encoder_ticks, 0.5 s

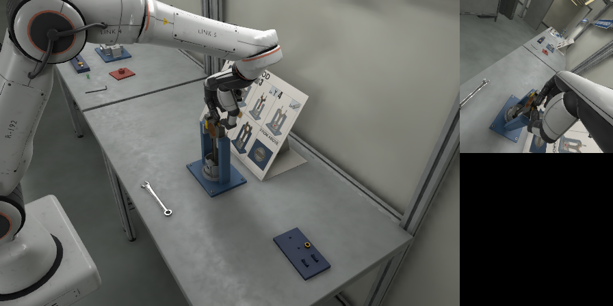R joints 9 26 86 -115 -87 99, 636 48 218, 0 0 -100, 11 99 0, 4, tips 25 48 154, 26 82 157, 9 63 102, -14 59 90, -31 57 82. Torso joints 530. Base. Camera 127 -633 778, 49 62 -62, 78 -62 0
2147,2348,3029,735,1055,3179,4,25,48,154,26,82,157,9,63,102,-14,59,90,-31,57,82,530,0,0,2048

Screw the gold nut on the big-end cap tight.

2147,2347,3029,736,1055,3179,0,12,55,154,38,75,156,9,63,102,-14,59,90,-30,57,82,530,0,0,2048
